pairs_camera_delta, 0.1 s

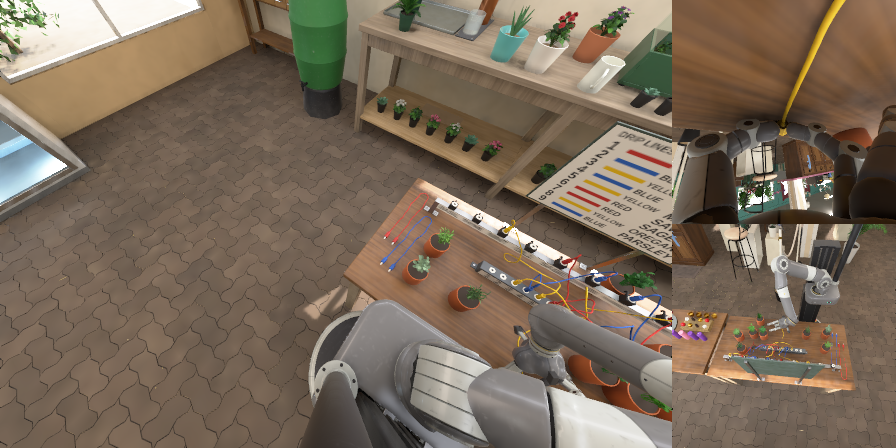R 588 500 692, 11 90 42, 98 -3 -17, 7, tips 0 -18 158, 30 124 157, 0 13 161, -30 124 157. Base. Head 35 61. Camera 858, 0 -49 -87

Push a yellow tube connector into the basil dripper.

position x=+0 y=+1 z=+1 rotation rx=+0.0 ry=+0.0 rz=+0.0 grip=-7 thumb thumb_x=+0 thumb_y=+0 thumb_z=-1 index index_x=+0 index_y=-5 index_z=+4 middle middle_x=+0 middle_y=-6 middle_z=-3 ring ring_x=+0 ring_y=-4 ring_z=+4 | base forward=+0 left=+0 turn_left=+0.0
